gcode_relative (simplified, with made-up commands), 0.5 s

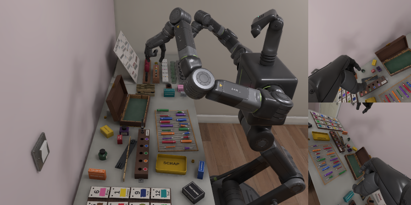R 329 -338 364, 2 -1 -100, 86 51 1, 24, tips 15 19 124, 15 73 125, 6 44 74, -10 40 66, -21 39 59. L 502 -34 467, 0 0 -100, -100 0 0, 24, tips 15 -19 124, 15 -73 125, 6 -44 74, -10 -40 66, -21 -39 59. Base. Camera 493 1087 980, 0 -83 -56, -100 -2 2

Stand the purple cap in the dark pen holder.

T1 G91 G1 X4.8 Y41.5 Z-93.7 A-0.8 B-0.6 C22.7 S0.0
T1 M100 (thumb) 2.0 24.4 -5.9
T1 M100 (index) 4.2 -25.2 -6.8
T1 M100 (middle) 0.1 -0.2 -2.1
T1 M100 (ring) 0.1 -0.2 -1.6
T1 M100 (little) -0.2 0.0 -1.0
T2 G91 G1 X0.8 Y-0.1 Z-0.3 A0.0 B0.0 C0.0 S11.8
T2 M100 (thumb) 0.0 -6.8 -0.9
T2 M100 (index) 0.1 4.3 -0.9
